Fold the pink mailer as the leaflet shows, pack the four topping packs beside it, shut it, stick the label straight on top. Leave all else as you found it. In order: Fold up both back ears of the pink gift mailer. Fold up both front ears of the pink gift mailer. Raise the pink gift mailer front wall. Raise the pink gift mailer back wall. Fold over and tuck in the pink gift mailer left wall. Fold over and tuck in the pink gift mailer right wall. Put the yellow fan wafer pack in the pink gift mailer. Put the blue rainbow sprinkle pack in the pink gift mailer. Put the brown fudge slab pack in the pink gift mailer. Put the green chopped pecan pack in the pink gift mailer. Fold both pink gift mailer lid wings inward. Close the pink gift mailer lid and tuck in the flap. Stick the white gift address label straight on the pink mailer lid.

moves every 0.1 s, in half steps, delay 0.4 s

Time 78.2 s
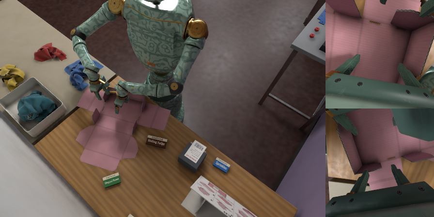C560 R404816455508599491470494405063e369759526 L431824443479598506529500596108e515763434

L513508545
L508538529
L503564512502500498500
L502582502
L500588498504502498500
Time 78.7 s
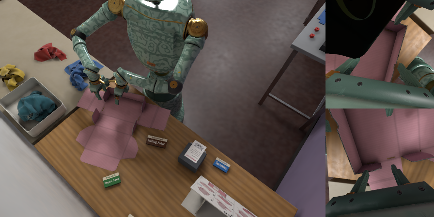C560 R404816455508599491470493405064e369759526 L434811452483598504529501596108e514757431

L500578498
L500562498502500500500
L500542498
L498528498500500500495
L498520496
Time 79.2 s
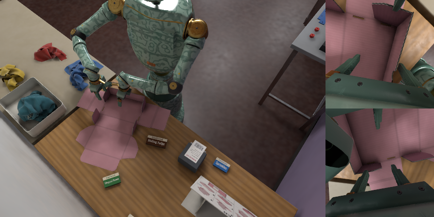C560 R404816455508599491470494405064e369759526 L435827455484599506529499596108e514766436

R498504498500500500500 L498520494504500500487
R494488496506500498500 L498520494
R491474489510498497500 L498520494
R489472481508498497500
R488480471506500498511 L498518494
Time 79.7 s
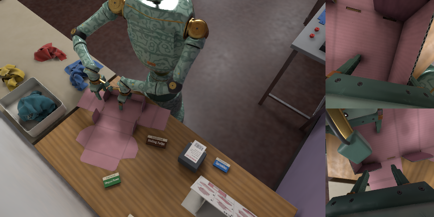C560 R404816455508599490470493405063e370759526 L435835454484599505529500596103e514769440

R481492451
R475500428502500500511e528506444
R472504412
R472502406500500500511
R470502404
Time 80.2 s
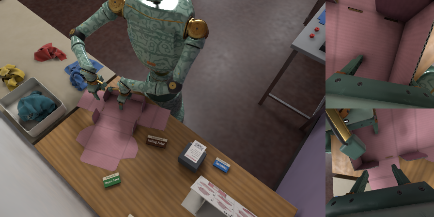C560 R402811452510599496471499404075e370756520 L434835454484599505529500596093e514769439

R472504410
R482504443
R491502477
hold
R496502498
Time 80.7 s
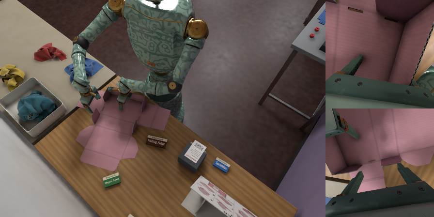C560 R396811431511599498471501404097e379755503 L434835453484599505529499596093e514769439

hold
R498508498
R498534500
R498560500
R498570500
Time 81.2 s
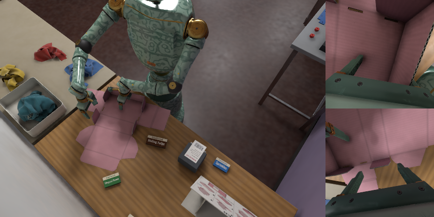C560 R393811424510599497471500404097e383754497 L434835453484599506529499596093e514769439

R500562502
R500538506
R501512510
R503490516
R507478522
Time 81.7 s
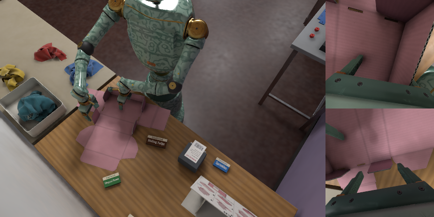C560 R393821424510599497471500404097e386758497 L434835453484599506529499596093e514769439

R508470531
R510466537502498498483
R511466543506498498500 L500520496504502498500
R515474549510498497479
R515484551512498495500
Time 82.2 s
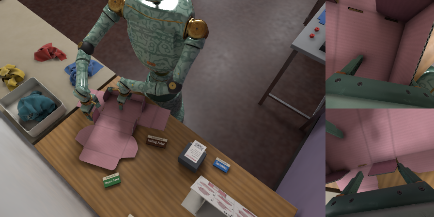C560 R394823427510599496471499404098e384760501 L434835453484598506529499596093e514769439

R515496555514498495500
R515504553
R513510547
R511516541
R508520535
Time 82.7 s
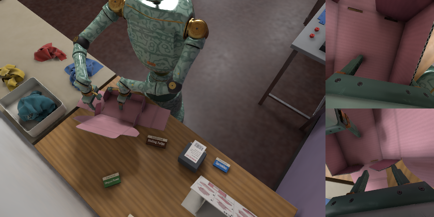C560 R398814438511599499471502404065e377758509 L434835453484599505529499596093e513769439

R505516520
hold
hold
hold
R501508510500500500505
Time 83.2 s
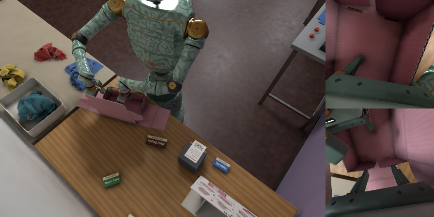C560 R401815449512599502472505404064e373758516 L434835453484599505529499596093e513769439

R503510518498502500500
R501516516494502502500
R498516506492502503500
R498514502496500502500
R498512500
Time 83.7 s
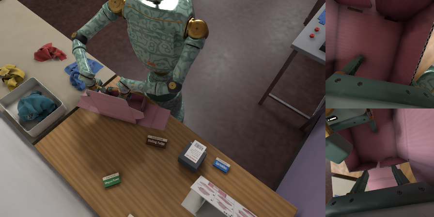C560 R401815451512599502472505404069e372758518 L434835453484599505529499596093e513769439

hold
hold
R498514500 L498498494502500500517
R498516502502500500496 L497474492500500502500
R498518502 L496434494500500502500
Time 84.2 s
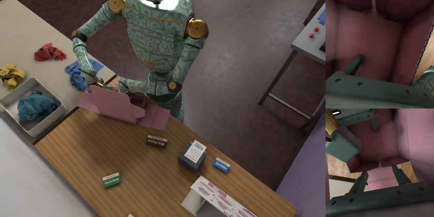C560 R402817453510599496471499404069e371759522 L434835453484599506529499596093e513769439

R498520502 L498402500
L500400500
L502414498502498500493
L514442493502494498500
L531468488500488496478
